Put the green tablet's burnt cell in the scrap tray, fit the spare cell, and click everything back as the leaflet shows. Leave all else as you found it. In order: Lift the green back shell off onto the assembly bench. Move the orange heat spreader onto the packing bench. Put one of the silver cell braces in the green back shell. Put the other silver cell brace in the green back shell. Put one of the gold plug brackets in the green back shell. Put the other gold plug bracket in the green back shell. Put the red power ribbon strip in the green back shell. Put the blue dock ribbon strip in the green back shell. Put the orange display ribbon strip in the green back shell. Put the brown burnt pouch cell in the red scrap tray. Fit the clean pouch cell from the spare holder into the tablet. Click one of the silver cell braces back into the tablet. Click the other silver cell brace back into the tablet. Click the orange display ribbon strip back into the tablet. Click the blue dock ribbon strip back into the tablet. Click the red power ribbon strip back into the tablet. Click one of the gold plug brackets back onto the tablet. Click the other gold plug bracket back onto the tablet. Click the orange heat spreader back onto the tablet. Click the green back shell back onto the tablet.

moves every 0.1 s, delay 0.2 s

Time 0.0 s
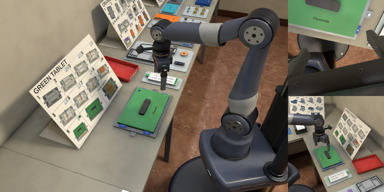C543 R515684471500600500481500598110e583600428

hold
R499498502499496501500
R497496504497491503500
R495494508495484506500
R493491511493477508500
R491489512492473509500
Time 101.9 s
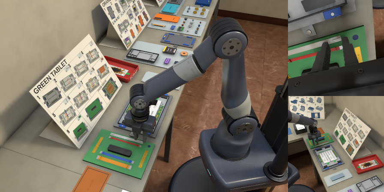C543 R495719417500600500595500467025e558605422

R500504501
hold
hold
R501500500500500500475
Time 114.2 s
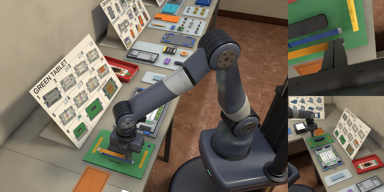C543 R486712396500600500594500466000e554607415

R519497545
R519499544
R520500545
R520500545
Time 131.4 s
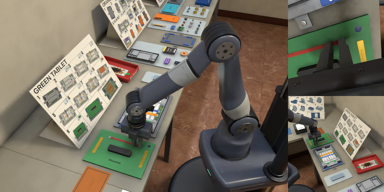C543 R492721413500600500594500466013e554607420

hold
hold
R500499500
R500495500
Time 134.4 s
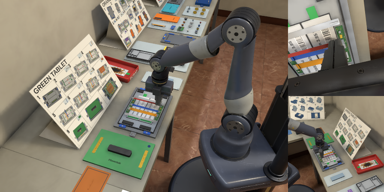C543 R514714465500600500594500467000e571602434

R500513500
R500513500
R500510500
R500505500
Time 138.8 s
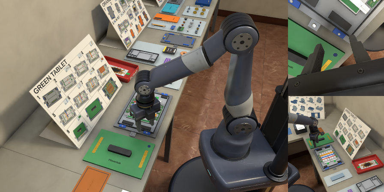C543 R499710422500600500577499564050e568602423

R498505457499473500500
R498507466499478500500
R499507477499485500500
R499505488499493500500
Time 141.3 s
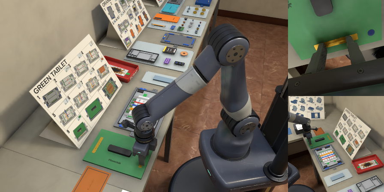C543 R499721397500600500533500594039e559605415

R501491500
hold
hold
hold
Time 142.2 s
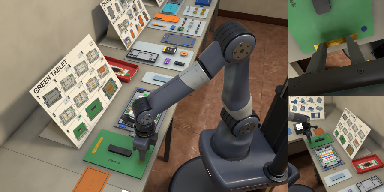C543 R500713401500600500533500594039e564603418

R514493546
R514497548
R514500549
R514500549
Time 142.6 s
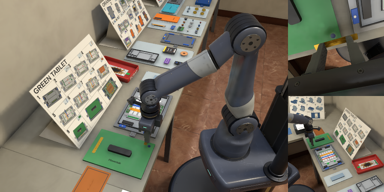C543 R504710418500600499533501594039e571602422

R514500549
R514500550
R513503547
R512505542
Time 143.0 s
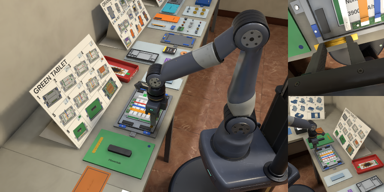C543 R510710439500600499533501594039e576601426

R510507534
R507508523
R503506512
R501502504500501500500
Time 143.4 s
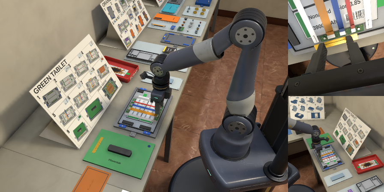C543 R515713457500600500533500594039e575601430

hold
R500500500500500500500
R500501500
R500506500
R500511499
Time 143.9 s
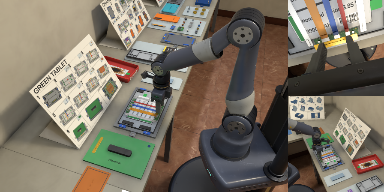C543 R515714458500600500534500594039e574601431

R500511499
R500508500
R500508501
R500508500
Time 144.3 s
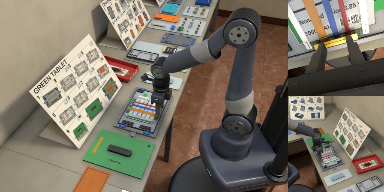C543 R515718457500600500534500594039e571602432

R500507500
R500509500
hold
hold
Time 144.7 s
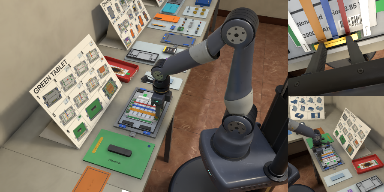C543 R515719458500600500534500594039e570602433

R500507500
R500504500
R500501500
R500498500
hold
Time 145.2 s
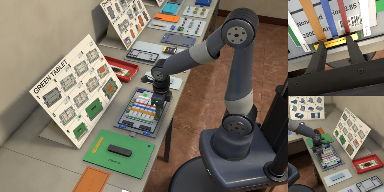C543 R515719458500600500534500594039e570602433

hold
R500498500500500500510
R499498500500500500507
hold
hold
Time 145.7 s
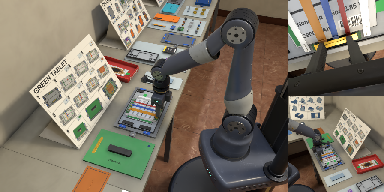C543 R515719458500600500534500594044e570602432

R501498500
R501493500
R499487499500500500504
R492484495
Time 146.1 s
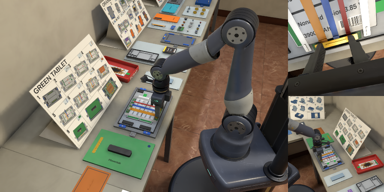C543 R515718458500600500534500594046e572602432

R484484490
R472489482
R461493475
R456497472
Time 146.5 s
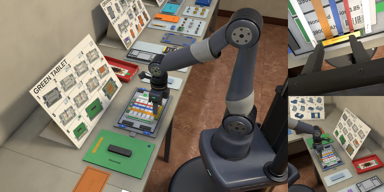C543 R510712454500600500534500594050e571602430

R455499472
R455500472
R455500472
R456500472
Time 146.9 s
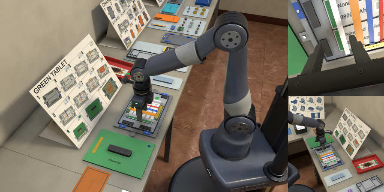C543 R491710442501600500534499594050e558605429

R455500471
R455500471
R456501472
R459502474
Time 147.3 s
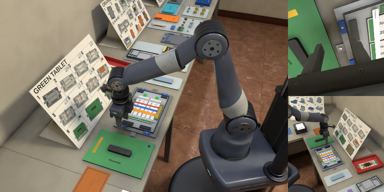C543 R474710431501600500534499594050e547610427

R462504476
R470506481
R479508486
R491505494
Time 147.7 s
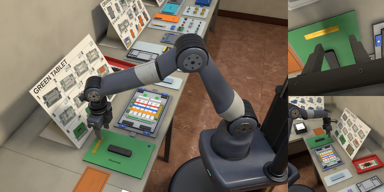C543 R456711419501600500534500594050e533619422

R498502499
hold
hold
R501499500
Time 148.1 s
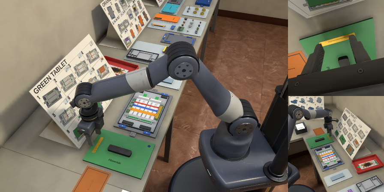C543 R450714415501600500534500594050e528623420

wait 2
R502498501
hold
R501499500
hold
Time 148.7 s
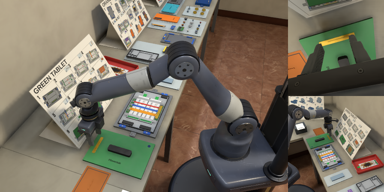C543 R450713415500600500534500594050e528623420

hold
R503509499
R504519498
R503519498
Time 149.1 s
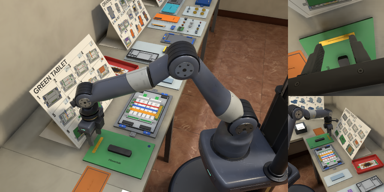C543 R451715415500600500534500594050e528623420

R502513499
R502508500
R501504501
hold
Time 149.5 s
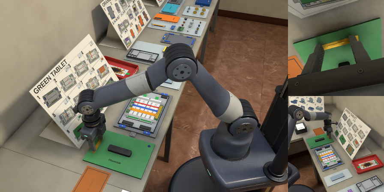C543 R451721414500600500534500594050e527625420

hold
R501500501500500500460
R501500500500500500460
R501500500500500500460
R501500500500500500460
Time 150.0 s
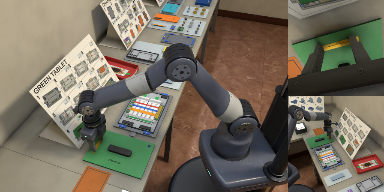C543 R451722414500600500534500594046e526625420

hold
R501496500
R501490500
R500486500
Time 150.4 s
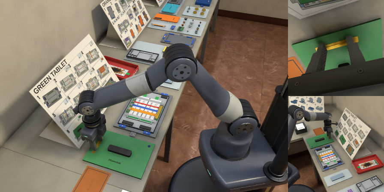C543 R451721414500600500534500594039e526625420

R500486501
R501491501
hold
R500499500
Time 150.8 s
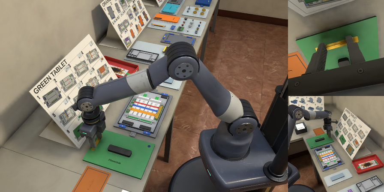C543 R451716414500600500534500594039e528623420

hold
R501498501
R505492508
R510486516
R517485528
R523488538
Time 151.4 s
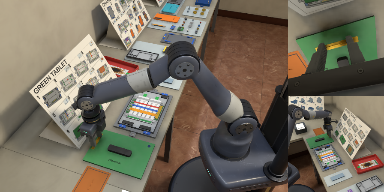C543 R452714416500600500534500594039e530621421

R526492544
R527496545
R527499544
R526499545
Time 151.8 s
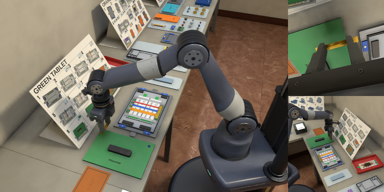C543 R462710433500600499534501594039e539615429

R526499544
R526500543
R525502543501501500500
R523505538
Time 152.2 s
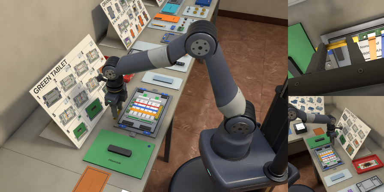C543 R471710450500600499534500594039e544612434

R518507530
R512508521
R507505511
hold
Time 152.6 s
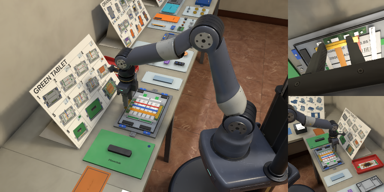C543 R481712467500600500534500594039e549611440

hold
hold
hold
hold
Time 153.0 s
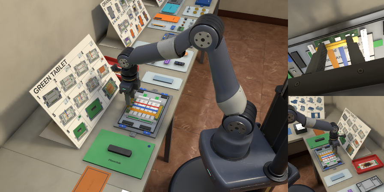C543 R482714469500600500534500594039e549611441

R500500500
hold
R500500500
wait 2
R500505499
R501511499
R501511500
R501509500
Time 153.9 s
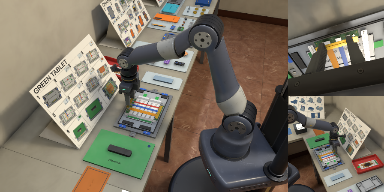C543 R482715469500600500534500594039e547612442

R500508500
R500508500
R500508500
R501510500
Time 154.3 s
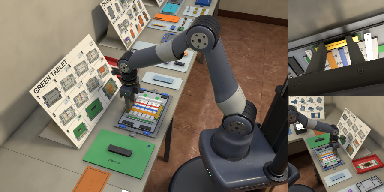C543 R482719469500600500534500594039e546613442

R500510500
R500509500
R500507500
R500505500
R500502500
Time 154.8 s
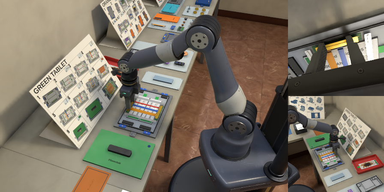C543 R482719469500600500534500594039e546613442

R500499500
R500498500
hold
hold
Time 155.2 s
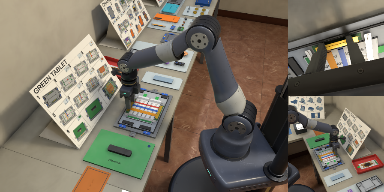C543 R482719469500600500534500594039e546613442

R500498500500501500510
R500498500500501500507
R501499500500500500500
hold
R501496500
R500490500
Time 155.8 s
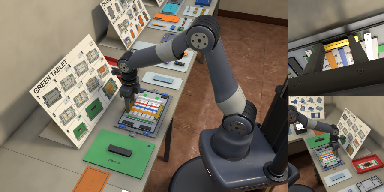C543 R482719469500600500535500594046e546612442

R499485495500498500469
R496484487500494500500
R492485474500488500500
R487490460500481500500
